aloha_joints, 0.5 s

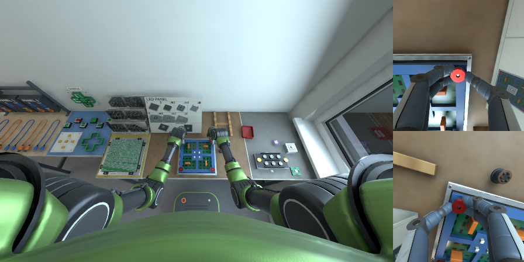R joints -12 4 80 9 -45 167, 540 -116 900, -1 0 -100, -93 -36 1, 17, tips 0 -19 144, 12 15 146, -12 16 146. L joints -16 5 79 -10 -45 -166, 543 105 901, 0 1 -100, 99 -10 0, 17, tips 0 18 145, 12 -16 146, -12 -16 146. Torso joints 827. Base. Head 0 60. Camera 100 -1 1815, 50 0 -87, 0 -100 0
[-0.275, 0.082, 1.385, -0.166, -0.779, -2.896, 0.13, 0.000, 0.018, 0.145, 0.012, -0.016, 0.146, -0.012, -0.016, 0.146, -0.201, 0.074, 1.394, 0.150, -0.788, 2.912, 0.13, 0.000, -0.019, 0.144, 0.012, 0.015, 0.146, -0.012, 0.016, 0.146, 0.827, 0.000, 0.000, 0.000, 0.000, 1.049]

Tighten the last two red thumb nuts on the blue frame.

[-0.327, 0.108, 1.361, -0.460, -0.907, -2.387, 0.17, 0.000, 0.022, 0.145, 0.012, -0.018, 0.146, -0.012, -0.019, 0.146, -0.148, 0.096, 1.374, 0.453, -0.910, 2.396, 0.16, 0.000, -0.021, 0.145, 0.012, 0.017, 0.146, -0.012, 0.018, 0.146, 0.827, 0.000, 0.000, 0.000, -0.001, 1.049]
